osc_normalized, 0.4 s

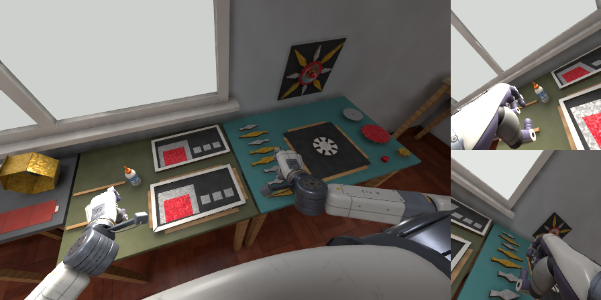R 418 -309 172, 41 -11 -91, 88 -23 42, 15, tips 17 26 106, 17 68 108, 7 43 74, -10 41 66, -21 39 59. L 442 224 153, 36 0 -93, -91 -22 -36, 15, tips 17 -26 107, 17 -68 108, 6 -43 74, -10 -40 66, -22 -39 59. Base. Camera 122 -23 726, 59 -19 -78, -30 -95 0

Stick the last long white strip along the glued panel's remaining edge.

[0.000, 0.000, 0.000, 0.000, 0.000, 0.000, 0.69, 0.000, 0.000, 0.000, 0.000, 0.000, 0.000, 0.000, 0.000, 0.000, 0.000, 0.000, 0.000, 0.000, 0.000, 0.000, -0.110, 0.205, 0.095, 0.103, -0.058, 0.059, 0.69, 0.000, 0.000, 0.000, 0.000, 0.000, 0.000, 0.000, 0.000, 0.000, 0.000, 0.000, 0.000, 0.000, 0.000, 0.000, 0.000, 0.000, 0.000]
